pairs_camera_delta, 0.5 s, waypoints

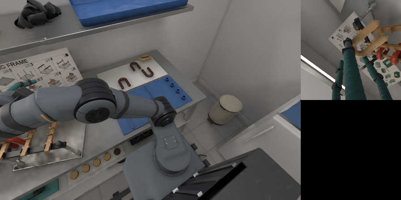R -435 -29 481, -29 -36 89, 25 87 43, 74. Base. Camera 669, 0 -59 -81

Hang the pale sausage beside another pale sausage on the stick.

position x=-86 y=+47 z=-25 rotation rx=+9.8 ry=+0.5 rz=+11.9 grip=-4 | base forward=+0 left=+0 turn_left=+0.0
